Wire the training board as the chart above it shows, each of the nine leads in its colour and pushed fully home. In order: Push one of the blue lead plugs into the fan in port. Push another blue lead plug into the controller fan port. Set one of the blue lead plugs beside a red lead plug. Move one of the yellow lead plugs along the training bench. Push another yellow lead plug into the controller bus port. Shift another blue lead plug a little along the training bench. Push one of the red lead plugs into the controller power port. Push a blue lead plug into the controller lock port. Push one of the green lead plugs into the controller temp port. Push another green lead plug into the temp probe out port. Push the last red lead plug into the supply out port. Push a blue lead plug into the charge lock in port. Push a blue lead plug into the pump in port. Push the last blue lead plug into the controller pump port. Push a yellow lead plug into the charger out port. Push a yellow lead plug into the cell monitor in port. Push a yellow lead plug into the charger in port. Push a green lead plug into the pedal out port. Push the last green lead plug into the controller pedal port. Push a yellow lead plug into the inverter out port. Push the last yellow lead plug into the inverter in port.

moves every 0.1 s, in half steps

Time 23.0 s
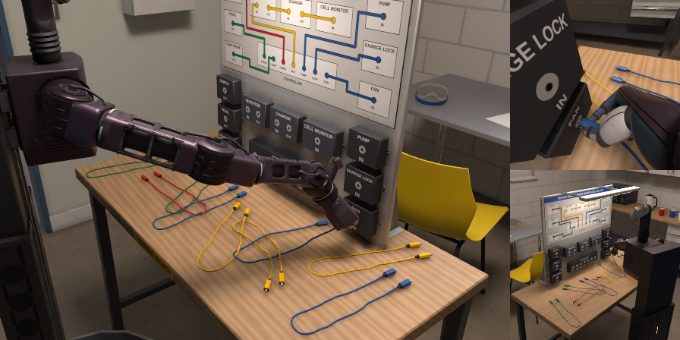C527 R561673521527574562559537429001t512530604i513550606m506538553r491536547l482535543e477612483

R508494520
R509494522
hold
hold
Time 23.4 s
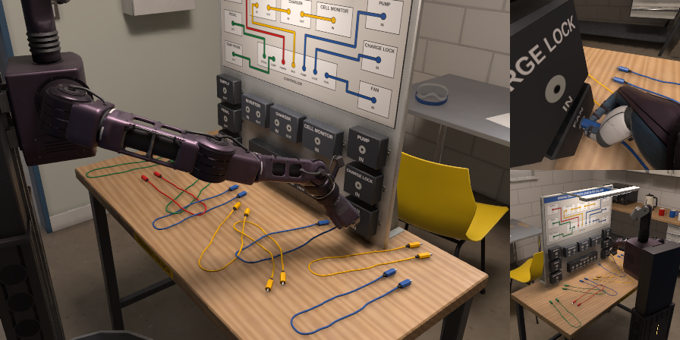C527 R562673522527574561559537429001t512531604i513551606m506538553r491536547l482535543e477612486

Rt508525488
hold
hold
hold
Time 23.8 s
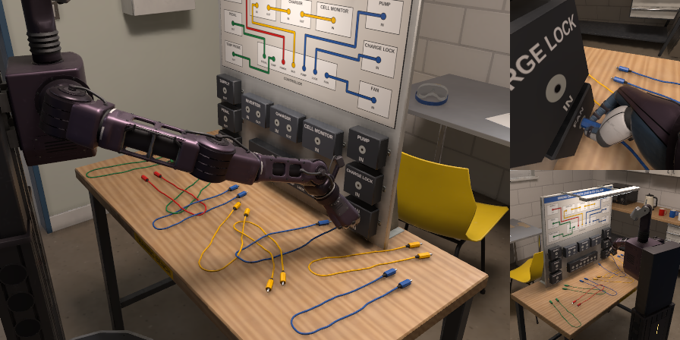C527 R562673522527574561559537429001t512531604i513551606m506538553r491536547l482535543e477612486

R500498508t506518493i504478491
R499500503t502505498i501493498
R499500503502504499500t500499500i500501500
R496502501502510499500t500497500i500503500
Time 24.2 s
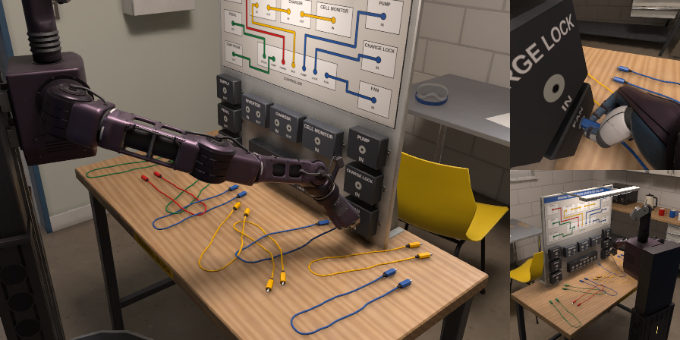C527 R562673522528574562559538428003t512529604i513552606m506538553r491536547l482535543e477612485

R482502489500512500500t500495500i499506500e501490468
R466502477500512500500t501492500i500506499m500501503r500500503l501498502e498484440
R469498476500508500500t501495501i500503499m500499506r500498505l500498504
R482498489500504500500i500500499m500499504r500497504
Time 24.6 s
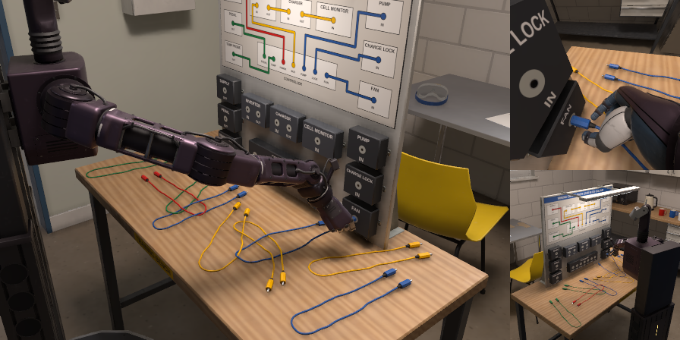C527 R558674518533573560553538424013t513522604i513558606m506538556r492536550l482533545e477610477

Ri500499500m500499505r500499504l500500502
Ri500499500m500500504r500499504l501500501
Rm500499503l501500501
Rt500506500i500495500m500500502r500500502l500500503
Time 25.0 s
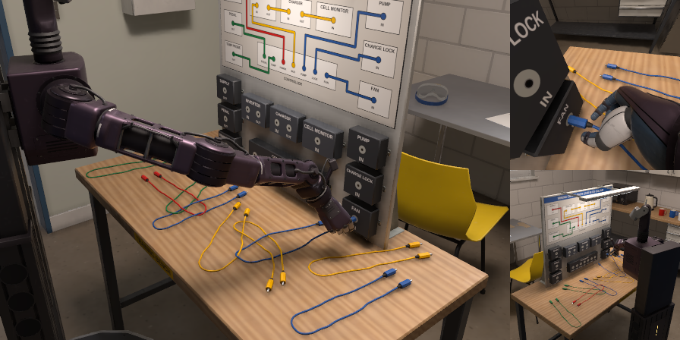C527 R558674518533573559553538424012t513522605i513557605m506537561r492533555l482533547e476610477

Rl500500503
Rt500506500i501495500
Rt500505500i501494500
Rt500505500
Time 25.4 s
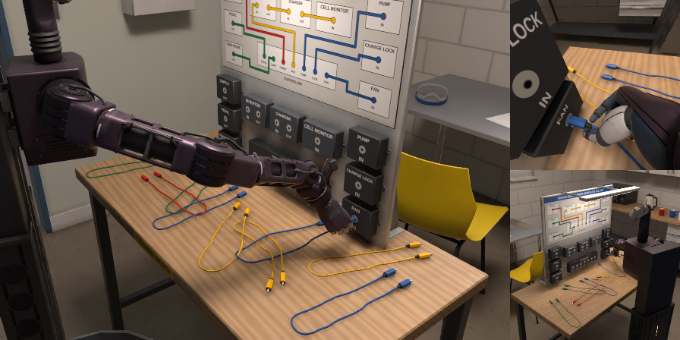C527 R558674518533573559553538424002t513529605i513551606m506537562r492534555l482533550e476610477

Rt500505500i500494500
Rt500503500i501494500
Rt500502499i500496499
Rt500508497i501493497l500500499
